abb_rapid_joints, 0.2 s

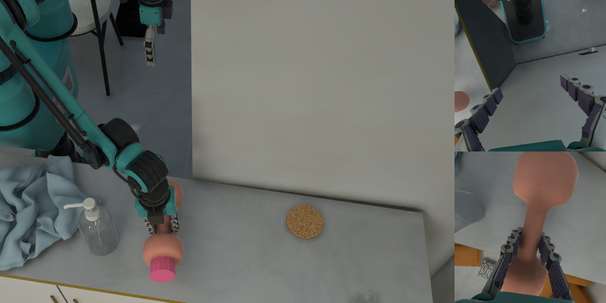R joints 33 37 128 4 87 46, 532 -484 84, 8 2 -100, 98 19 8, 32. L joints -27 7 111 0 90 27, 430 -28 237, 0 0 -100, 0 100 0, 116. Torso joints 249. Camera 691 -1017 1156, -3 59 -81, 99 12 5
T_ROB_R: MoveAbsJ [32.9,37.2,128.2,3.6,86.8,46.2], vmax, fine, tool0;
T_ROB_R: g_MoveTo 32.4;
T_ROB_L: MoveAbsJ [-27.3,6.9,111.3,-0.1,90.0,27.3], vmax, fine, tool0;
T_ROB_L: g_MoveTo 116.0;
Set_torso [248.7];

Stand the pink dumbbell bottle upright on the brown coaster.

T_ROB_R: MoveAbsJ [31.7,34.9,128.7,6.4,77.3,37.9], vmax, fine, tool0;
T_ROB_R: g_MoveTo 21.5;
